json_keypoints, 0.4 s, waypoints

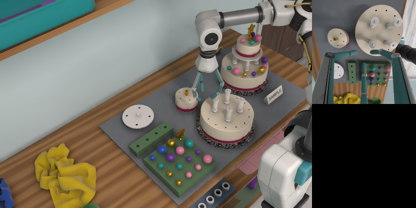R 482 -120 199, 0 0 -100, -88 48 0, 47, tips 0 -30 199, 26 15 200, -26 15 200. Camera -177 645 1158, 56 -44 -71, -65 -76 -4
{"arm": {"points": [481.9, -119.7, 318.6, 510.9, -136.3, 198.6, 452.3, -104.0, 198.6], "thumb": [0.0, -30.1, 199.4], "index": [25.7, 15.0, 199.7], "middle": [-25.7, 15.1, 199.5]}}

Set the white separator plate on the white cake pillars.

{"arm": {"points": [530.3, -75.1, 297.1, 565.2, -94.5, 177.2, 495.7, -56.2, 177.1], "thumb": [0.0, -37.8, 199.4], "index": [31.7, 18.2, 199.7], "middle": [-31.6, 18.4, 199.6]}}
